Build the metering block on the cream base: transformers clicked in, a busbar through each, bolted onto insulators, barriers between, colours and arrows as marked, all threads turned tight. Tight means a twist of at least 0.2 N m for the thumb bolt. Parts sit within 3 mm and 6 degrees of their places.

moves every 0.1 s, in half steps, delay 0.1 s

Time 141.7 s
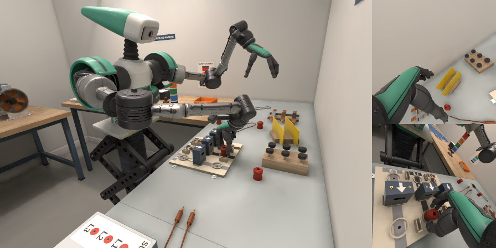C521 R537591425501600502470499595038t515520624i524573625m506573625r490541561l478540555e469533380 L583530476500600501412500547096t515512623i521394624m504394625r487393622l472396602e538540543

R499464499500502500500r500500502l500500502
R498448490500506500500r500500502
R497446479500512500500
R498456458500524500500r500500502l501500501e469476469
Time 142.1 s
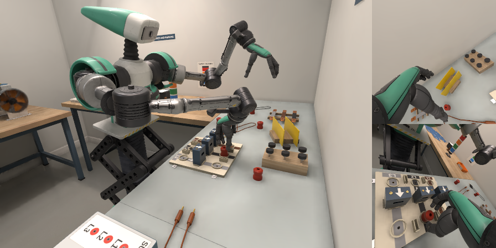C521 R537583423501600501473499596039t515520624i524574625m507573625r490541565l478540558e468531378 L583530476500600501412500547096t515512623i521394624m504394625r487393622l472396602e538540543

R499470432500540500500e452480457
R496488405500556500500e436488448
R495498388500564500500l500499501e426496447
R495504380499568499500r500499500e422498452
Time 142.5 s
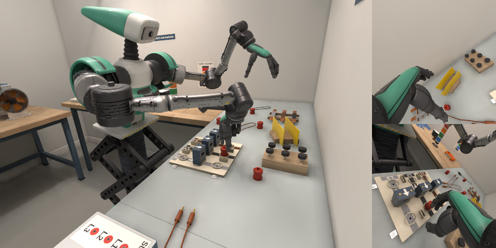C521 R536578408501600501503499600039t515520624i524574625m507573625r490541566l479540559e460527370 L583530476500600501412500547096t515512623i521394624m504394625r487393622l472396602e538540543

R495508380499570499500e426498460
R496508378500572500500e430496467
R496506378500572500500
R496508378497570500500
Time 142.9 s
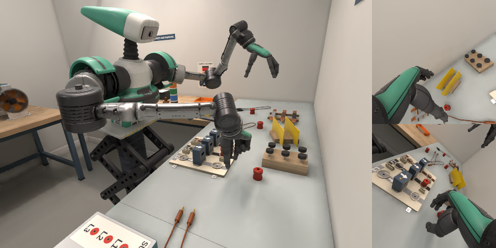C521 R535580383501600501551499586039t515520624i524574625m507573625r490540566l478539560e444526362 L583530476500600501412500547096t515512623i521394624m504394625r487393622l472396602e538540543

R496504381497570500500
R496506381499570501500
R495506380500570500500e467490492
R496508378499570499500e476488494
